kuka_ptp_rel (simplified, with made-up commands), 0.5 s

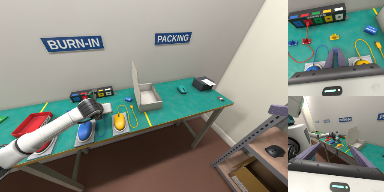R joints -28 47 74 123 -36 91 -25, 262 -313 1115, 40 90 -18, 86 -44 -26, 128. L joints 45 41 -54 111 -157 90 68, 569 248 817, 61 19 -77, 30 -96 0, 14. Torso joints 298. Camera 156 -1 1279, 78 -1 -63, -1 -100 0

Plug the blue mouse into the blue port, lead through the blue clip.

L: PTP_REL {A1 0.17, A2 7.61, A3 4.73, A4 4.76, A5 6.36, A6 0.11, A7 -2.80}
L: GRIP(0.1)
